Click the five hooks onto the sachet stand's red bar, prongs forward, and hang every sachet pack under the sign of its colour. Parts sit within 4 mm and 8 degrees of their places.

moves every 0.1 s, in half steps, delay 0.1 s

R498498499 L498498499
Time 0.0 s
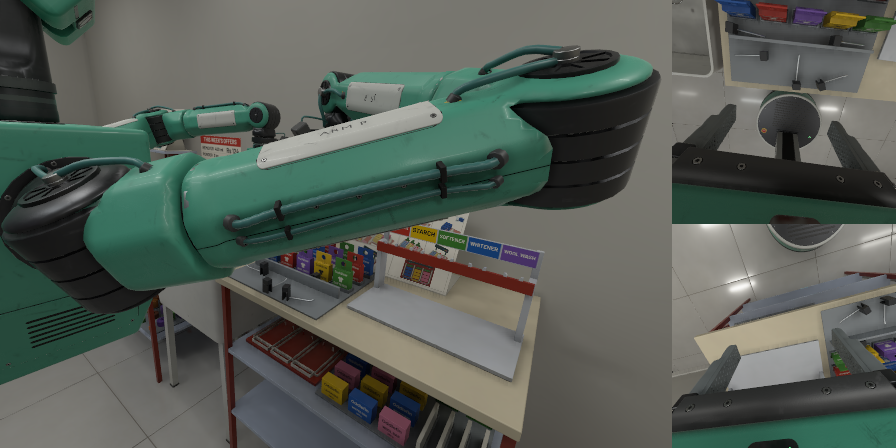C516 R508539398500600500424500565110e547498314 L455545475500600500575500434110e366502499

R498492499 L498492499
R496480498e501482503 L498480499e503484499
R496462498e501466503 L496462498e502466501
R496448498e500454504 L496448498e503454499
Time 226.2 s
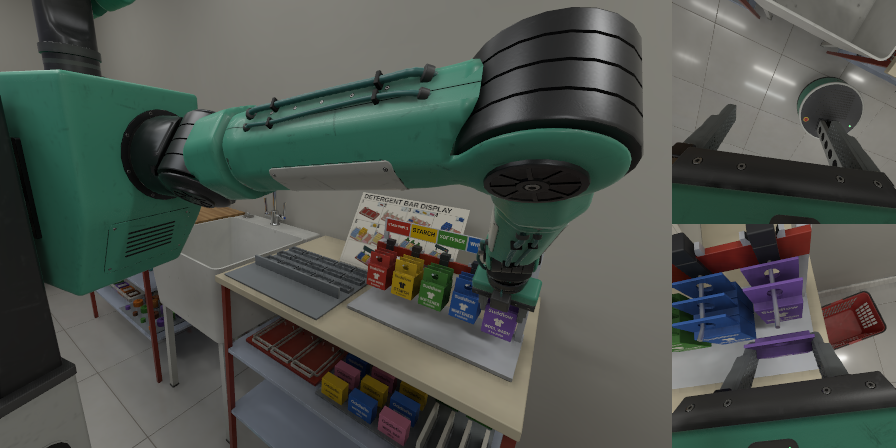C516 R602589399535582546580500439061e539496307 L318530514500600500592500461110e253510457

hold
R507498508
R517500520501500503500
R520504526
R520506526
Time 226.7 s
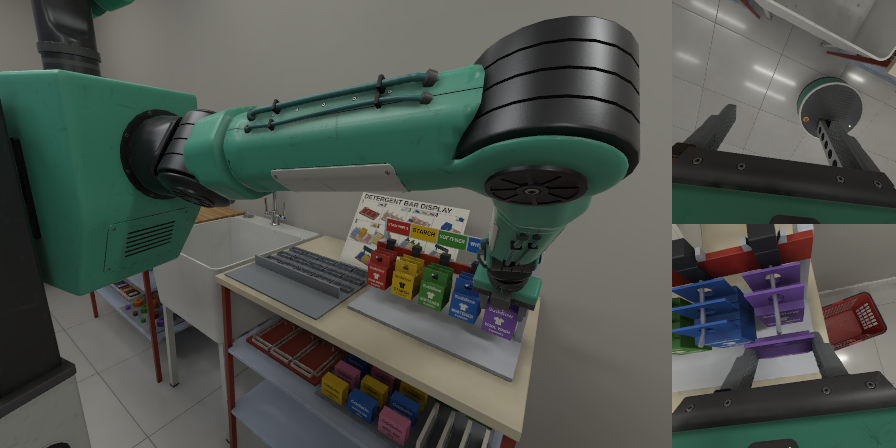C516 R603589401534582546580500439061e540497309 L318530514500600500592500461110e253510457

R517508520
R511510514
R506506505
hold
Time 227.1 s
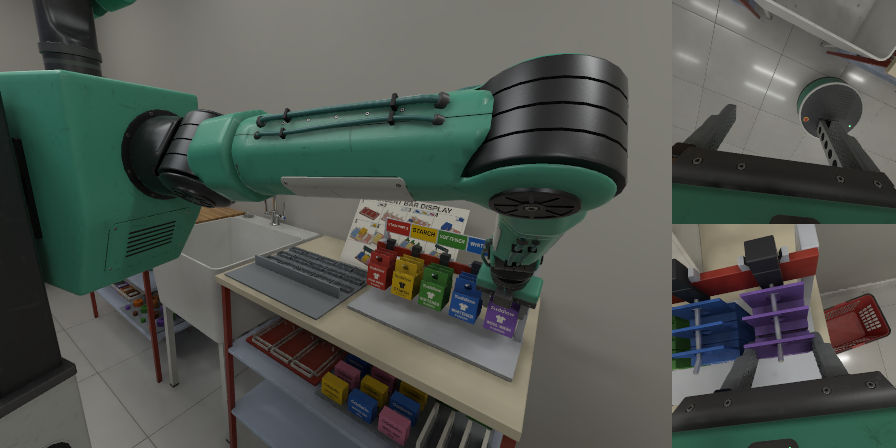C516 R607592405534582546580501439061e543500313 L318530514500600500592500461110e253510457

hold
hold
R498498499500500500506
hold
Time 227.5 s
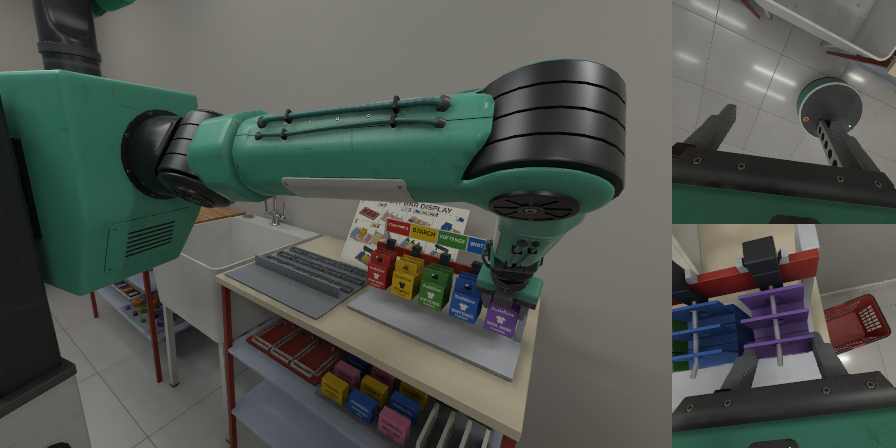C516 R607592406534582546579501439061e544501314 L318530514500600500592500461110e253510457

hold
hold
R495490493
R488474485
R480454474
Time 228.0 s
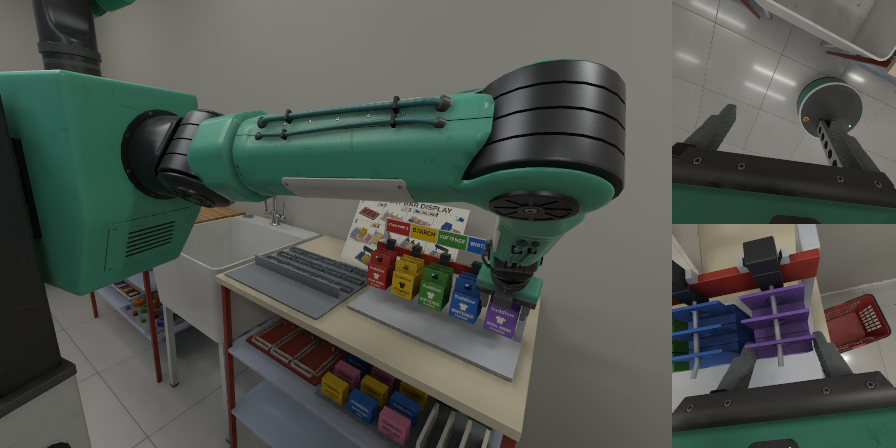C516 R607592405534582546580501439067e544500313 L318530514500600500592500461110e253510457

R471438465e466474457
R459430470502498496513e458470451
R445434485505498496500e458468456
R432446505508500493500e464474466
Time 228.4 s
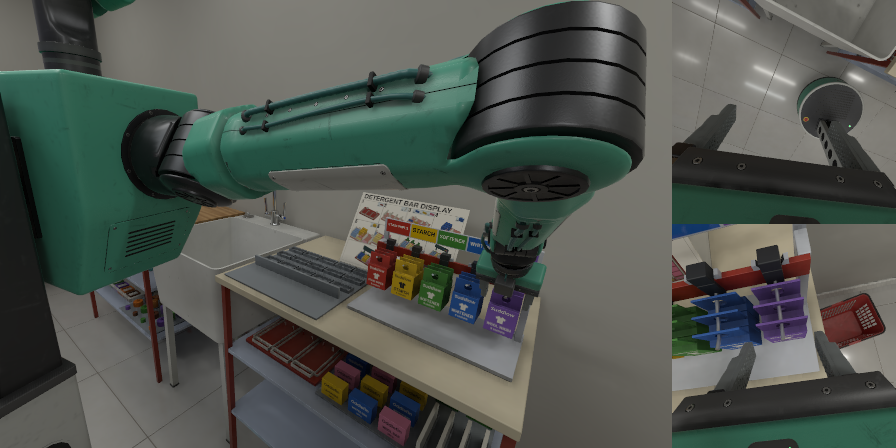C516 R602580400535582546580500440080e537495305 L318530514500600500592500461110e253510457

R426460525511502492500e474488473
R432472532511500492500
R448480527510500494500
R468488515506500497500
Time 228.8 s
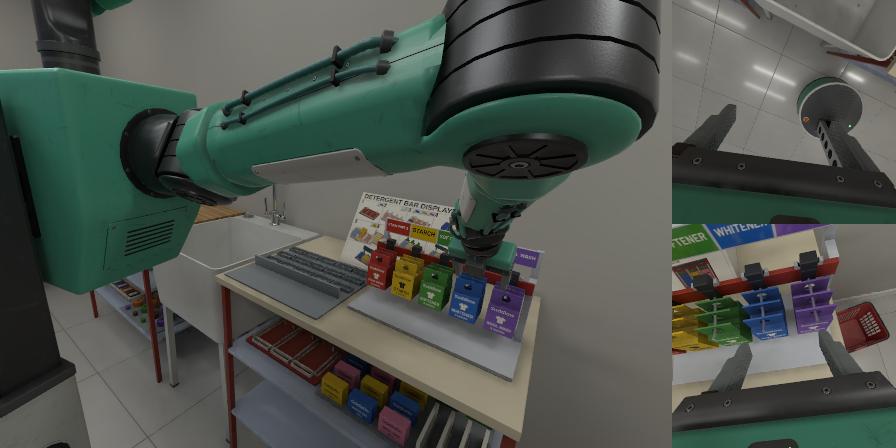C516 R587571403539576551580500439080e531491299 L318530514500600500592500461110e253509457

hold
hold
hold
hold
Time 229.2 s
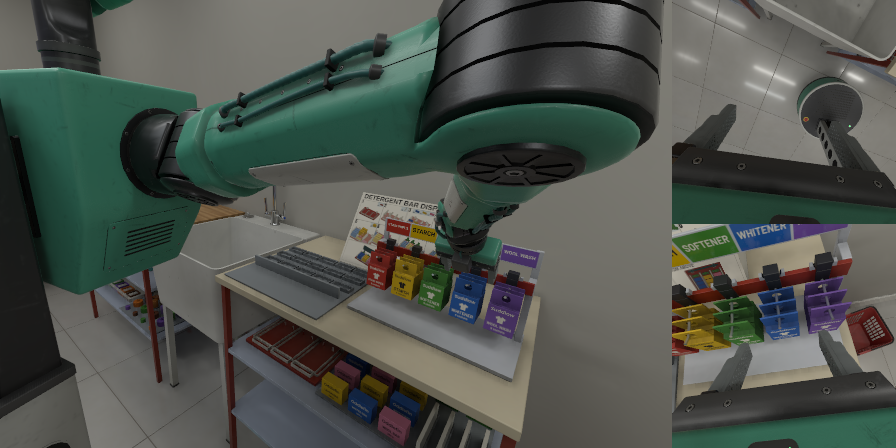C516 R583570405540574553579500439080e530492297 L318530514500600500592500461110e253509457

R498498499
hold
hold
hold
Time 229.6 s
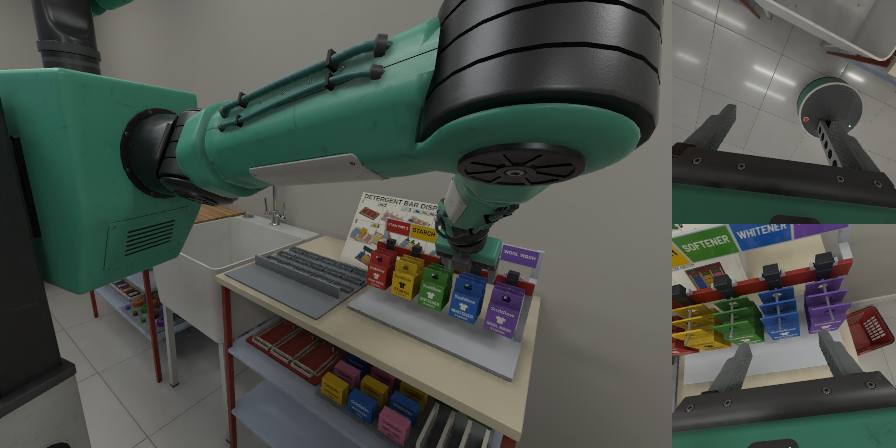C516 R583570406540574553579500439080e530492297 L318530514500600500592500461110e253509457

hold
hold
hold
hold
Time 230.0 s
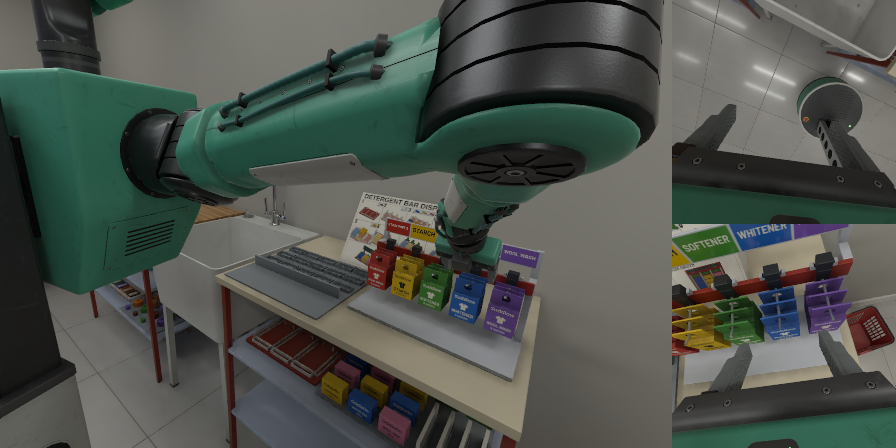C516 R583570406540574553580500439080e530492297 L318530514500600500592500461110e253509457

done
